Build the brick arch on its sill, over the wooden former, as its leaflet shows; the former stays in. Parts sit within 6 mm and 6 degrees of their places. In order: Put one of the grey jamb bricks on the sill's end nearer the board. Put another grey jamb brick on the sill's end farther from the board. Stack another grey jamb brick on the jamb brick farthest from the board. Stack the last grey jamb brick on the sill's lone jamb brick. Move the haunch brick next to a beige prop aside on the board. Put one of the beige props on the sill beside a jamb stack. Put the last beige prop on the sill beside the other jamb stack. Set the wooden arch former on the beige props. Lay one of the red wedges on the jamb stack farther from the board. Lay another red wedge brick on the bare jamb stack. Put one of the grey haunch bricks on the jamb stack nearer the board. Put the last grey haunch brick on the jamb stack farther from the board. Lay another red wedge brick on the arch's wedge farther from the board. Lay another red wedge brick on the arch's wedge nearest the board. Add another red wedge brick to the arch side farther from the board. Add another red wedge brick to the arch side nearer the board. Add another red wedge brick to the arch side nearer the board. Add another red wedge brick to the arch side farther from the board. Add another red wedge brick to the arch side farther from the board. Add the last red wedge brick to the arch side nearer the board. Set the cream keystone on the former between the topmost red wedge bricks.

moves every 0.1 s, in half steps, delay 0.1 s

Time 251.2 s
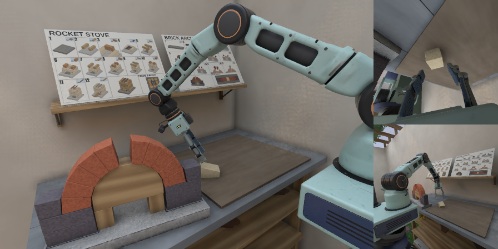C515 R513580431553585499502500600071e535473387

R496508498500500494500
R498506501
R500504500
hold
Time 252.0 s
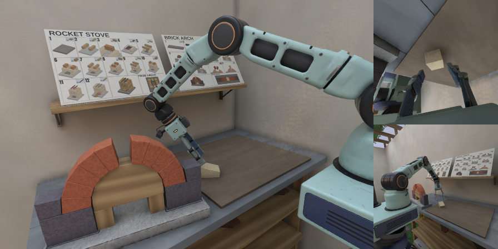C515 R512583431557582499502500600071e532478387

R500552500
R500538500
R498524501
R498510501
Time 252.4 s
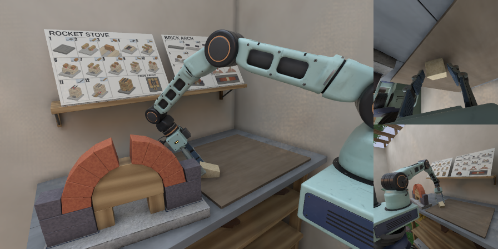C515 R512595431558582499502500600071e530486389

hold
R502500499500500500475
hold
R500500500
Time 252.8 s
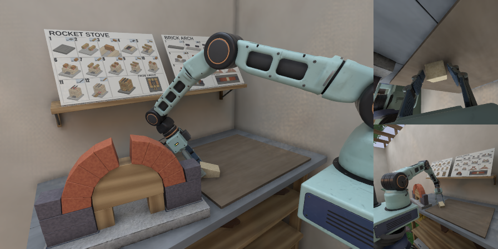C515 R512595431557582499502500600069e529486389

hold
hold
hold
hold
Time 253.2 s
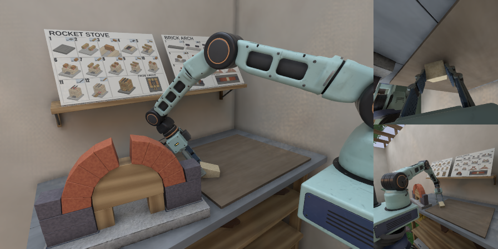C515 R512595431557582499502500600055e529486389

hold
R494480500
R486458499
R478436492500498503500
R473420484498496507500
